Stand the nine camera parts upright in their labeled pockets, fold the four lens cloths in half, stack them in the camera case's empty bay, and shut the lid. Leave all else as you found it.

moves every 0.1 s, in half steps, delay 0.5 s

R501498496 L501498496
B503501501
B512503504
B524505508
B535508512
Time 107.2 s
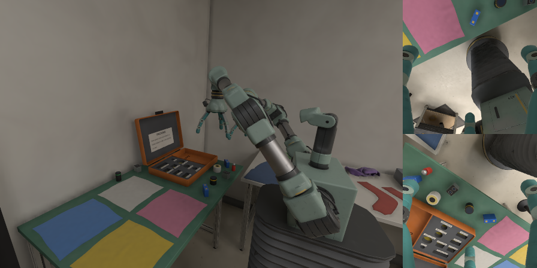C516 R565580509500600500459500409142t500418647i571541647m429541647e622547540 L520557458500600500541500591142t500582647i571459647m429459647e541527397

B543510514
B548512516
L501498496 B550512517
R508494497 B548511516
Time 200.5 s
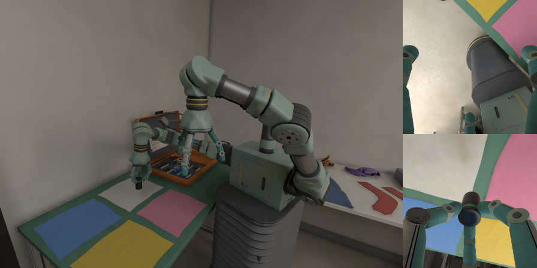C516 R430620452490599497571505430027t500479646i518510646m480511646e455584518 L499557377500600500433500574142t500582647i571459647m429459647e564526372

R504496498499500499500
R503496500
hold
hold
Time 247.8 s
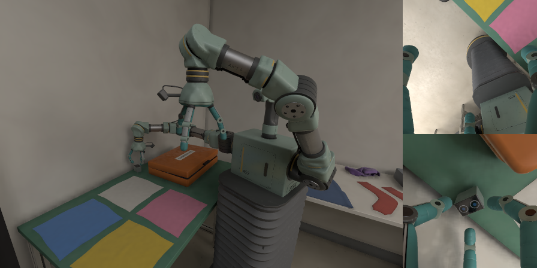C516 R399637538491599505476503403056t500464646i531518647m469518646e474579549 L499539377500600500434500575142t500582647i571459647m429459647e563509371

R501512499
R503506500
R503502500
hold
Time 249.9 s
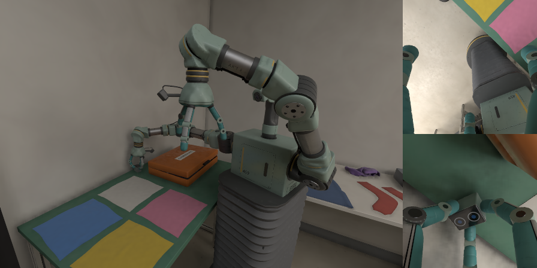C516 R398646538491599505476503403036t500475647i522512647m476514647e473580548 L499539377500600500434500575142t500582647i571459647m429459647e563509371

Ri489496496m512491494
hold
Ri490496496
hold
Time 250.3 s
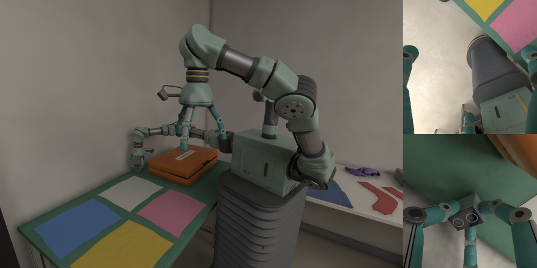C516 R398646538491599505476503403031t500476646i519510645m479513646e473580548 L499539377500600500434500575142t500582647i571459647m429459647e563509371

R504490498
R504480496t500510496m511490494
R504466493
R505452488500498500500
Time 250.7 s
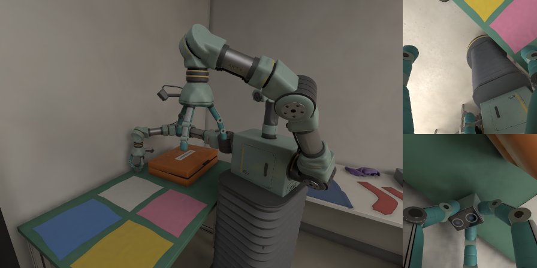C516 R398646538491599505476503403031t500476646i518510645m479513646e473580548 L499539377500600500434500575142t500582647i571459647m429459647e563509371

R508446480500494500500
R510442469500488500500
R514450458503480500500
R517462450503472500500
R519478441501464499500m511489494
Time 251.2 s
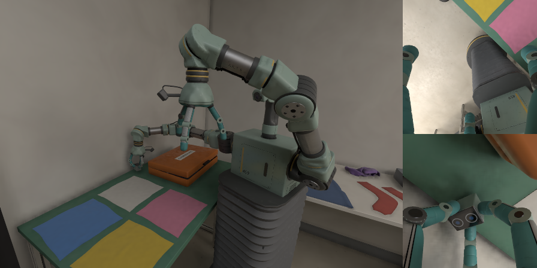C516 R398643537491599505476503403031t500476646i518510645m479513646e474580548 L499539377500600500434500575142t500582647i571459647m429459647e563509371

R520488437501458499500
R522492433501454499500
R523492431501454499500
R525492433501454499500
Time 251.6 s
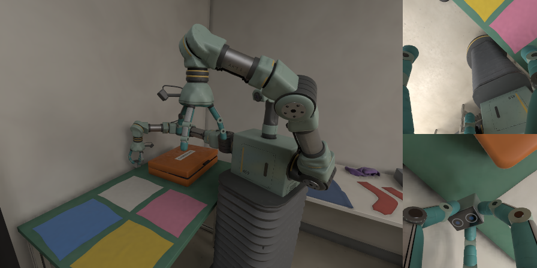C516 R400635532491599505484503401031t500476646i518510645m479513646e474579548 L499539377500600500434500575142t500582647i571459647m429459647e563509371

R527492433501454499500
R532494434501452499500
R537496436501452499500i492495497m511489494
R543496439501452499500
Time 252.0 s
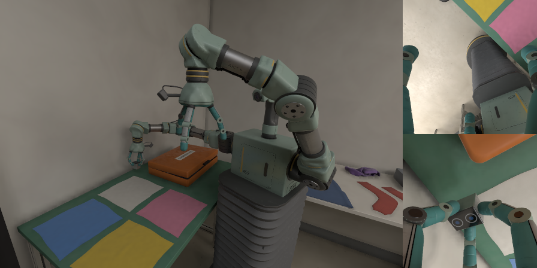C516 R403633521490599504508505400031t500475646i518510645m479512646e473579548 L499539377500600500434500575142t500582647i571459647m429459647e563509371

R552496442500454500500
R559496443500454500500
R565498445499454501500
R570498448499452501500
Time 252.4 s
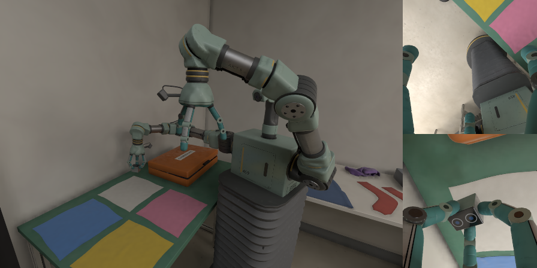C516 R407632510490600502535505406031t500475646i518510645m479512646e472579546 L499539377500600500434500575142t500582647i571459647m429459647e563509371

R578500452499452501500
R583500455499452501500
R586500455499454501500
R589500455499454501500
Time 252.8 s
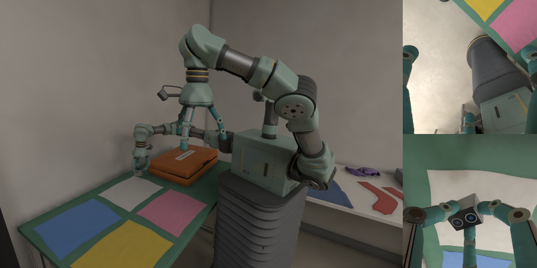C516 R415632500490600500559506419031t500475646i518510646m478512646e473579547 L499539377500600500434500575142t500582647i571459647m429459647e563509371

R590500456497454503500i493496497
R590502456497454503500
R590502456499454501500t499511495m512489494
R590502456499452501500
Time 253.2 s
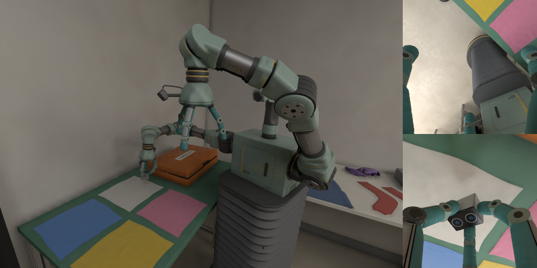C516 R426633492490599497577506436031t500475646i518510646m478512646e475579550 L499539377500600500434500575142t500582647i571459647m429459647e563509371

R589502455499452501500
R585504456497454500500
R579510459497458500500
R565524468499466501500
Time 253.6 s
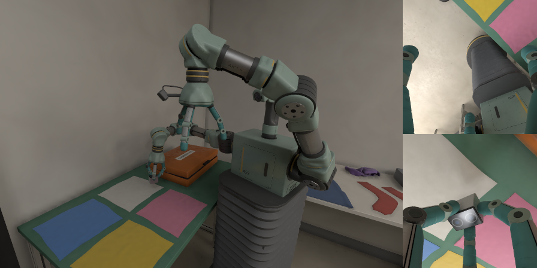C516 R442634483489599493592508462031t500475646i518510646m478512646e477578552 L499539377500600500434500575142t500582647i571459647m429459647e563509371

R546540477499478501500t499511496i494496498
R527550489500488500500
R513548495
R506536500
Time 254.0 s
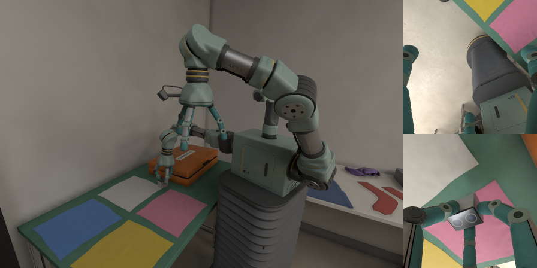C516 R456635476491599490599508489031t500475646i518510646m478512646e477578551 L499539377500600500434500575142t500582647i571459647m429459647e563509371

R503522500
hold
R503502500
hold
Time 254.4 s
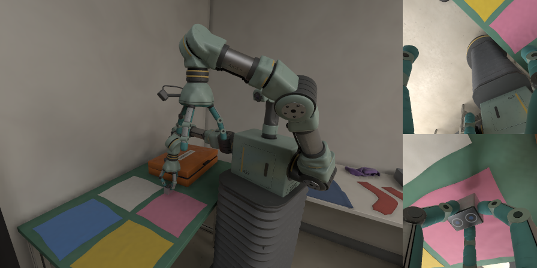C516 R463641472492599488600509501031t500475646i518510646m479512646e475580549 L499539377500600500434500575142t500582647i571459647m429459647e563509371

hold
Rt499511495i495497497m512488493
hold
Rt499509497i496497498m509491496
